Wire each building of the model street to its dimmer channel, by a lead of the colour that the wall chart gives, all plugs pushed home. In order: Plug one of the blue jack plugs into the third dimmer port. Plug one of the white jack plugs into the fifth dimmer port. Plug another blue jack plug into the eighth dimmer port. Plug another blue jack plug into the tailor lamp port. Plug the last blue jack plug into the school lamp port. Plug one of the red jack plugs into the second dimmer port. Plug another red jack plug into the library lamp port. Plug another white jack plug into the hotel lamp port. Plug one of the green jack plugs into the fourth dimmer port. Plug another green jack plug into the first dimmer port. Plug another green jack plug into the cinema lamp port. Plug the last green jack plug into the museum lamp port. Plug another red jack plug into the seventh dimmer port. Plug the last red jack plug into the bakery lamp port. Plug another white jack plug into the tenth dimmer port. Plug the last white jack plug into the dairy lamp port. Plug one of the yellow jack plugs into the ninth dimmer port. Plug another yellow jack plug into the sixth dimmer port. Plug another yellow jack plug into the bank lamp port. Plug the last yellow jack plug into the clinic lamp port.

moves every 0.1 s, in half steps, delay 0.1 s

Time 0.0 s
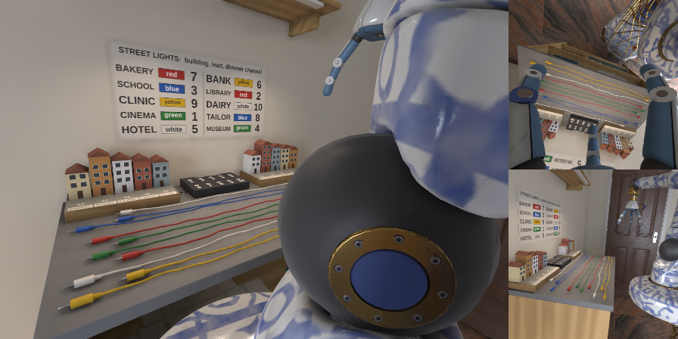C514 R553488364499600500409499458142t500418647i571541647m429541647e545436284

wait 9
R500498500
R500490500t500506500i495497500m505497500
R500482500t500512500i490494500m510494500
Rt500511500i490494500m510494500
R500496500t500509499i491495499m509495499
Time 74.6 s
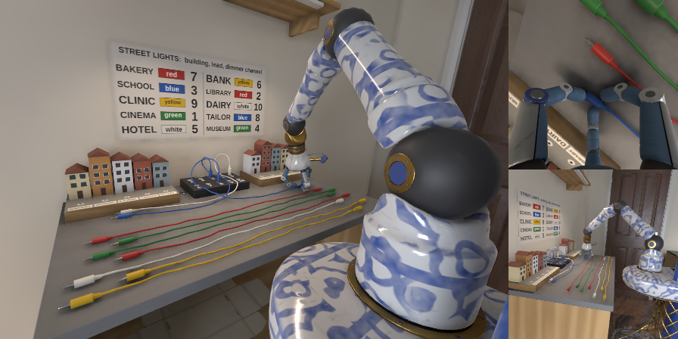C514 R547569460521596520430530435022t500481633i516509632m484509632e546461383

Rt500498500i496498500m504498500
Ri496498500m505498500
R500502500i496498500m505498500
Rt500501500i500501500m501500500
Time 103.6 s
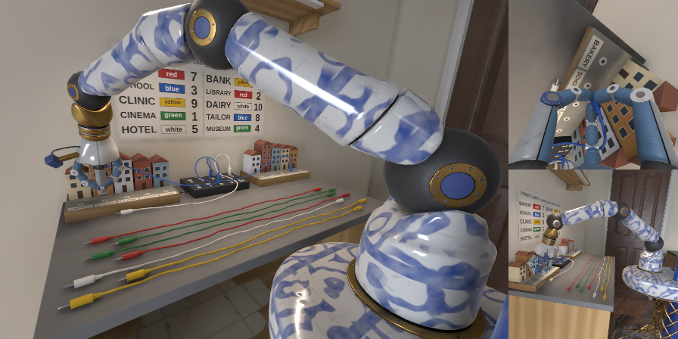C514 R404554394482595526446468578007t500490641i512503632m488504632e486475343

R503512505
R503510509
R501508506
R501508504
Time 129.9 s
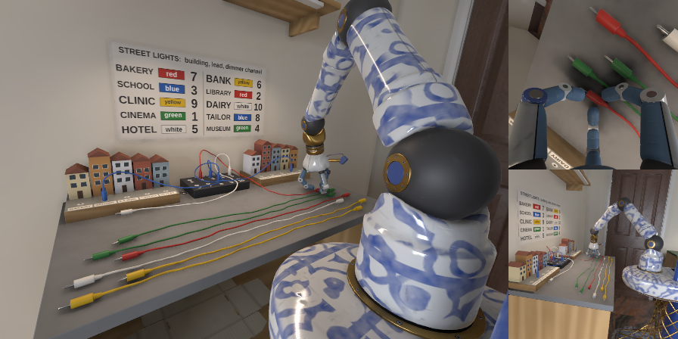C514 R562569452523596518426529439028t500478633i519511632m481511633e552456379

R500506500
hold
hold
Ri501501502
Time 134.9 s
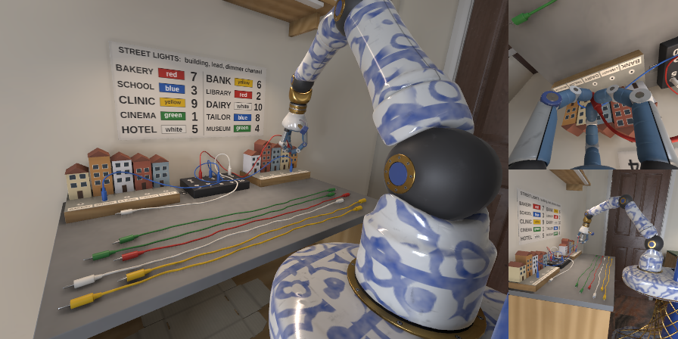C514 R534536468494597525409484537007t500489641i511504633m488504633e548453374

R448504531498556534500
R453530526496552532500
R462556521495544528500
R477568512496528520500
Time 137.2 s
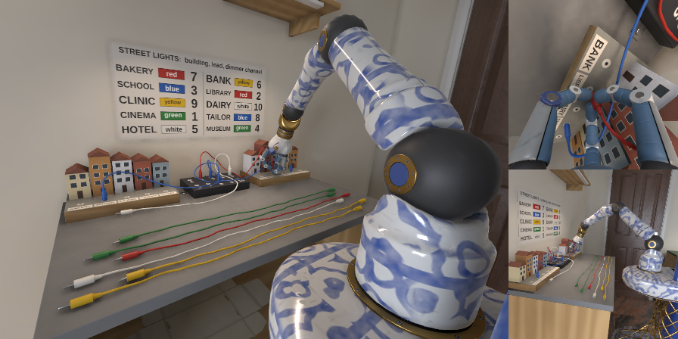C514 R520557476479593529447464577007t500489641i511504633m488504633e544464385

R500510500
R500514500
R500514498
R500512500
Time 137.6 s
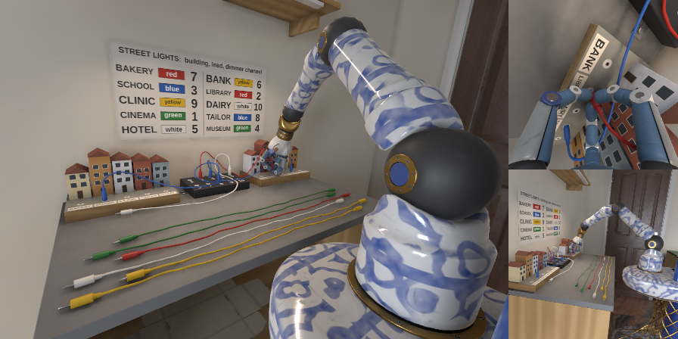C514 R520559476479593529447464577007t500489641i511504633m488504633e544465385

hold
R500508500
hold
hold
R500502500t500499491i498502500m503501500
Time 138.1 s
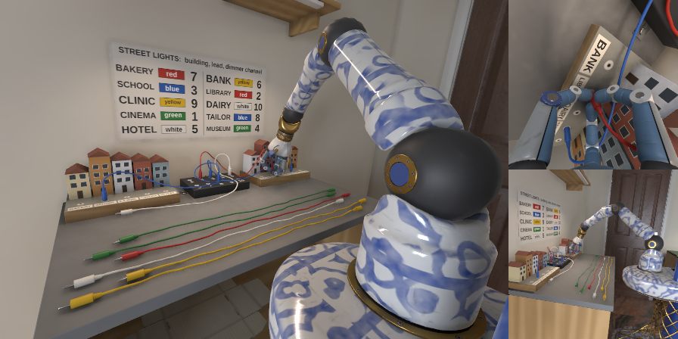C514 R521559476479593529447464577007t500489640i511504633m488504633e544465385

R500498498t500492490i504505500m499505500
Rt500488489i508508499m495508499
R500496500500500498500t500491497i508508499m494508499
R498492502495500493500t500497502i505504500
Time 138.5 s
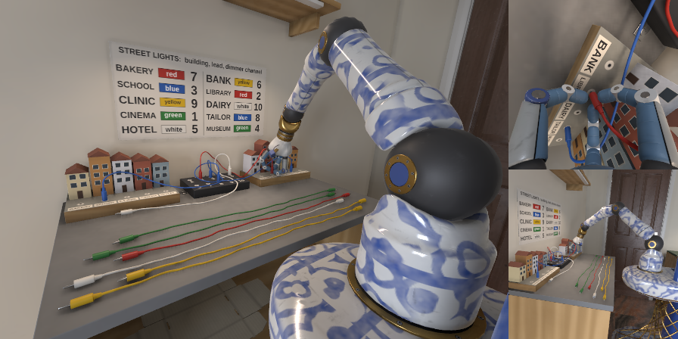C514 R521559476479593529447464577020t500481630i516509632m485510632e545464385

R498488502488500488500i501500500m498500500
R497484504483500483500
R499480506481502480500
R497482504483502481500
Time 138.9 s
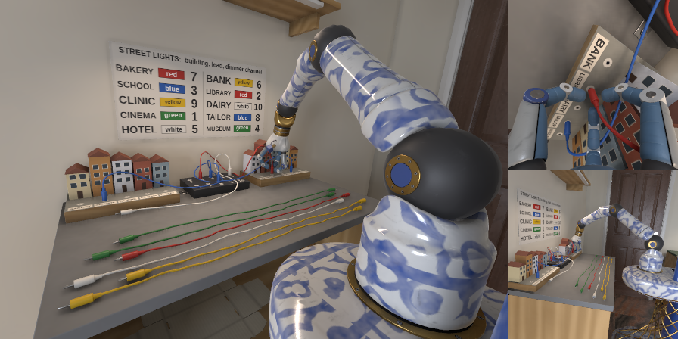C514 R521556476488597520444477580026t500480633i518511632m482511632e540468387

R498486502487502483500
R500492502492502490500
Rm500499501
R500500500
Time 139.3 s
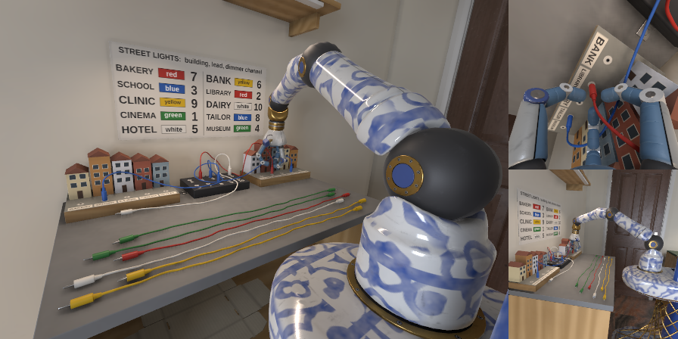C514 R521554476498599512444489582025t500480633i518511632m482511632e536475390

hold
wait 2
R500502500500498500500t500503500i498499501m503499500
Rt500505500i496498501m505498500
R500502502
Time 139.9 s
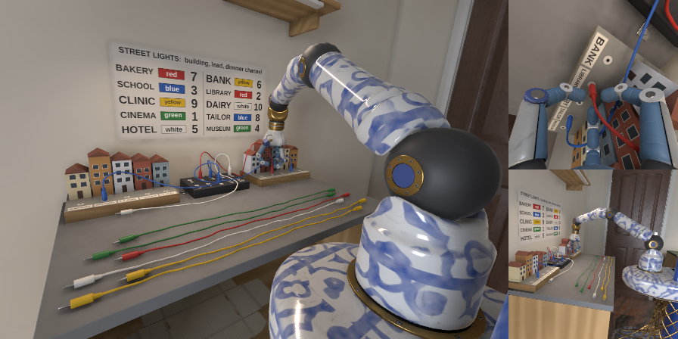C514 R520554476498599512443489581022t500481633i517510633m483509633e536475390

Rt500504500i496497500m505497500
R500502500t500504500i495497500m505497500
Rt500504500i495497500m505497500
R500502500t500504500i495497499m505497499
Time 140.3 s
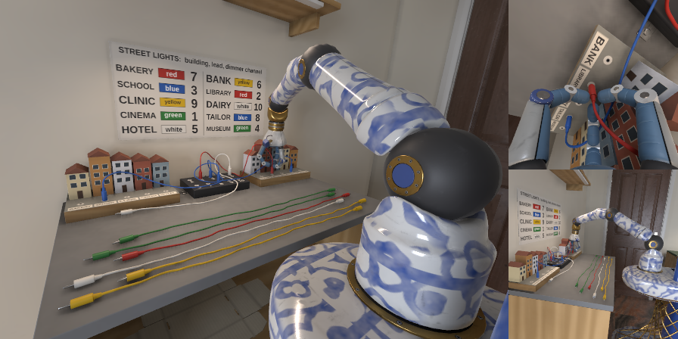C514 R520554477498599512443489581012t500486633i513508633m489507633e536476391

R500504500t500504500i495497499m505497499
R500508500t500505500i495497500m505497500
R500512500t500502498i496498497m504498497
R500518500t500509494i488493490m512492490
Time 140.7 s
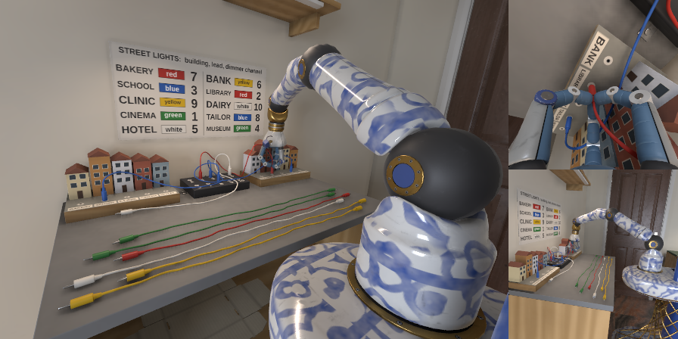C514 R520555476498599512443489581003t500490633i509505633m493505634e536476391

R500522500500500500500t500515489i480488482m520488481
R500524500t500517488i479487480m521487479
R500526502
hold
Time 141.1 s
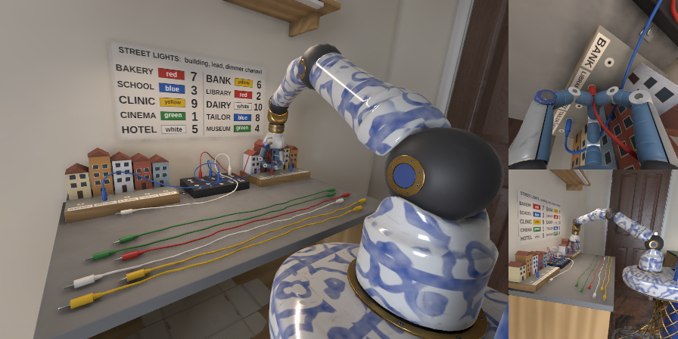C514 R520556476497599513443488581002t500491632i508506632m493505632e536476391

hold
R498514502t500513492i482489485m518489484
R498508502t500497506i498498502m501498502
R498504502t500475513i521511512m479511511
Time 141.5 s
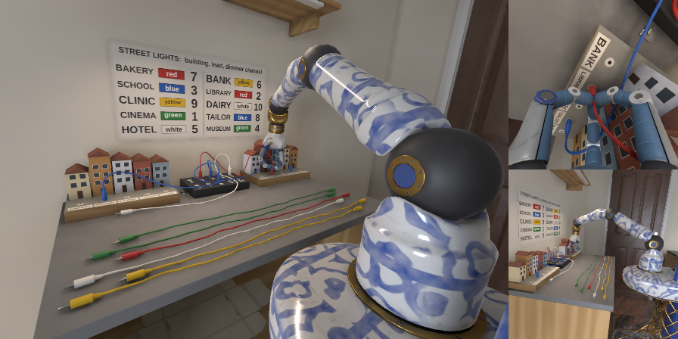C514 R520556476497599512443488581002t500491632i508505632m493504633e536476391

R500502500t500469514i531517514m468518514
R500500500t500467512i532518511m468519511
R500490500t500478504i517510504m482511504
R500476500t500493500i505503500m494504500
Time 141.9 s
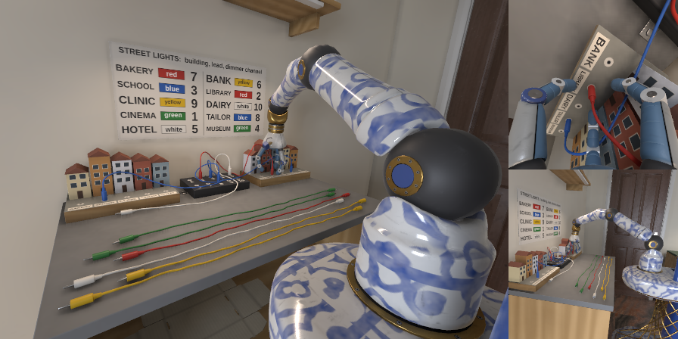C514 R520555477497599512443489581071t500458647i539522647m462522647e536476390

R500466500500500502500
R500440498t500499500
R494418491499502504500t500499501
R470426462496506509500
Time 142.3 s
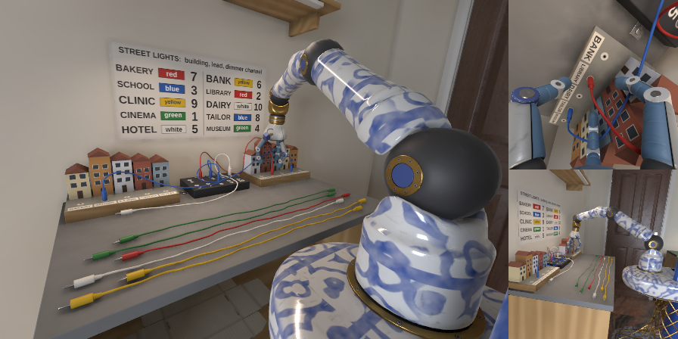C514 R520543476496599512444488582074t500455646i539522646m461523646e537472388

R443448435494508513500
R426470415493510517500
R421490408493512517500
R418500404491512519500
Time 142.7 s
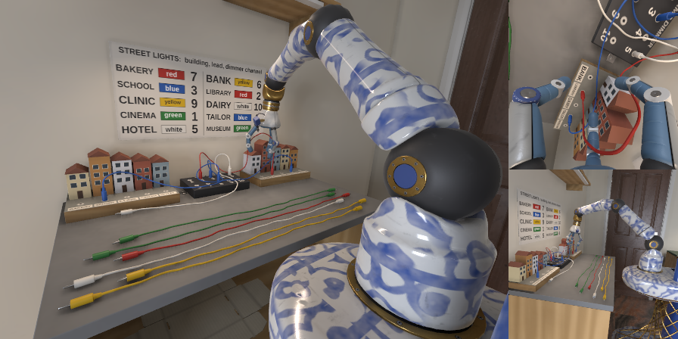C514 R507536462487599509450485586074t500455647i539522646m461523646e536461380

R420500404491510517500
R420498404491510517500
R419498406491510519500e489466447
R419500406489510518500
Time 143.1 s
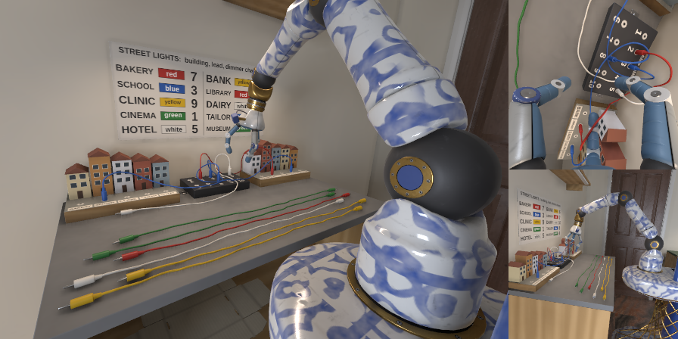C514 R488536439474596505461484591074t500455647i539522646m461523646e533449364

R420500404489510518500
R421498406489510516500
R419498406489510516500m502499500
R417500406489510516500m503498500
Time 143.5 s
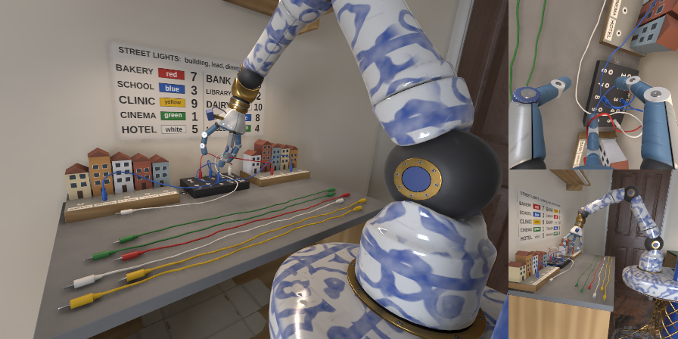C514 R473536421464593501469487594076t500455647i539522646m458524646e533445357

R415504407489508518500
R413520417489510518500m504497500
R413540431487510518500m502499500
R419554453489508514500m500500501
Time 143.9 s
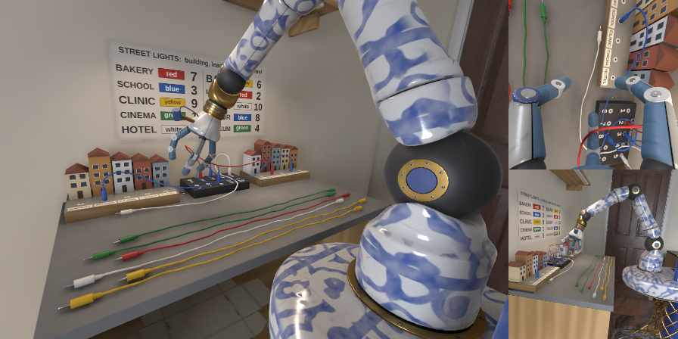C514 R451540401451587496479492597073t500455647i539522646m462522646e529443352

R428562471492506513500m499501500
R444558486494506511500
R458548494494504509500
R476530500m501499500
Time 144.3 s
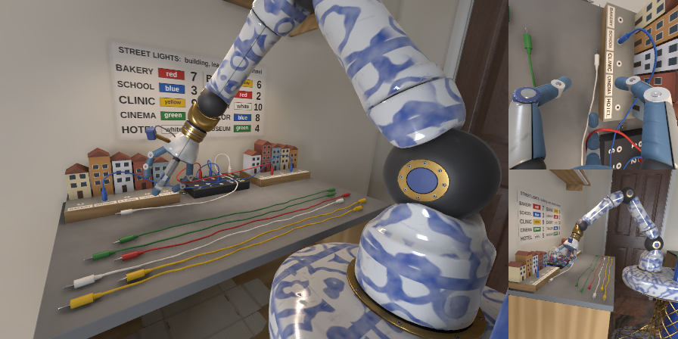C514 R440551396446584494483496598075t500455647i539522646m460524647e524448357

R488516500499502504500m502498500
hold
Rm503497500
Rm504497500
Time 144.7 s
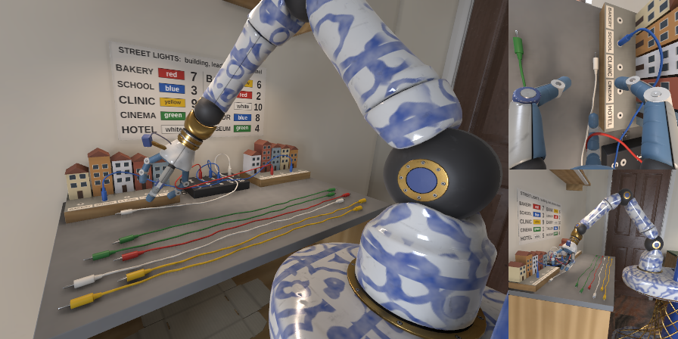C514 R437554396444582494484497599075t500455647i539522646m459524646e522451360

hold
Rm504497500
Rm504497500
Rm504497500
Rm504497500
R500500502m504497500
R505500505501500496500m504497500
R514498511504502491500
R527496521507506483500
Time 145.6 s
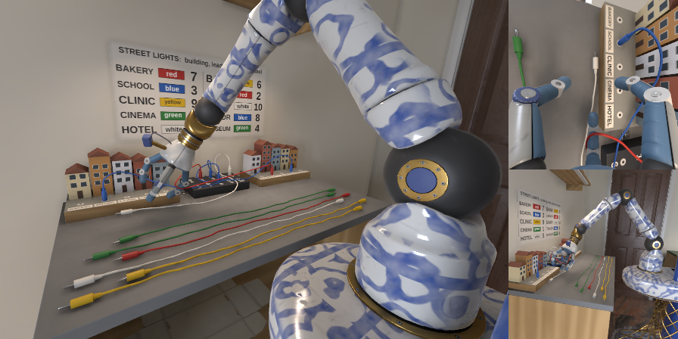C514 R438554397444583494484497599073t500455647i539522646m462522646e522451360

R541494532511508475500
R548492537513508472500m499500500
R548490537516510468500m498502500
R539484530516510466500m497502500
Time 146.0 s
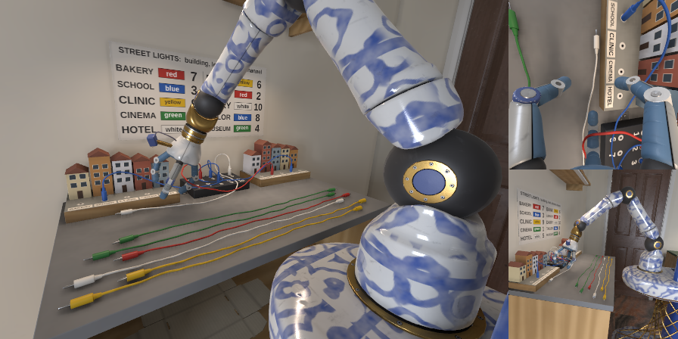C514 R445553402458591502488492599072t500455647i539522646m464520646e519449354

R529476521517510464500
R520470514517510462500
R510468510517508462500
R509468508517508464500
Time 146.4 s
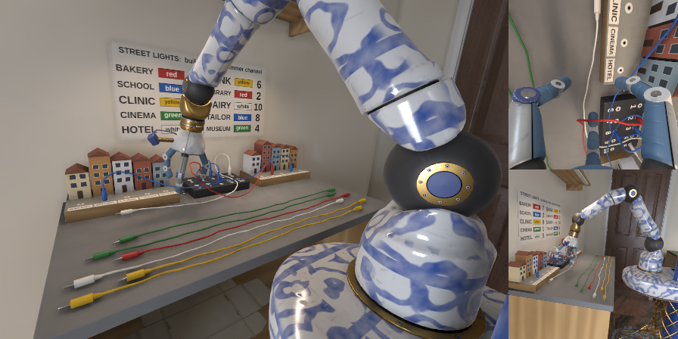C514 R452549407481597514492484598074t500455647i539522646m461522646e513449345

R509472508516508468500
R507476507515508474500
R505482505512506478500
R503488505507504485500
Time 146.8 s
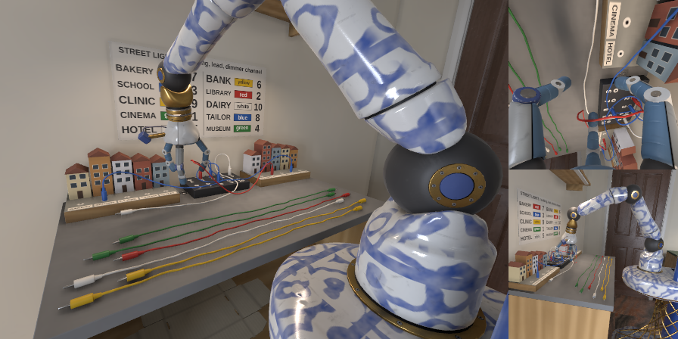C514 R455543408503597525492476597074t500455647i539522646m461522646e506452339

R502494502
R502496502
R502498500
hold
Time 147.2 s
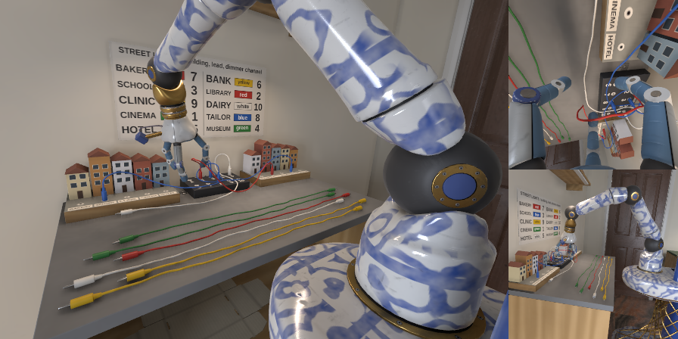C514 R455541409510596527492473596074t500455647i539522646m461522646e504453338

hold
hold
R506490503503500496500
R511480508505502493500
R520464514508502487500
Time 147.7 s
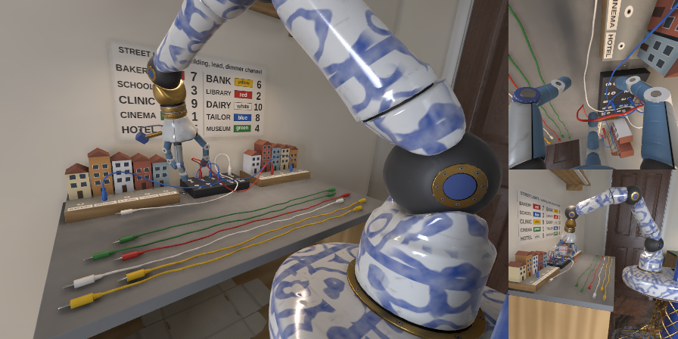C514 R456540409512595528492472596074t500455647i539522646m461522646e504453338

R525452519511504486500
R525452519511504486500
R522460514508502487500
R514474511506502491500
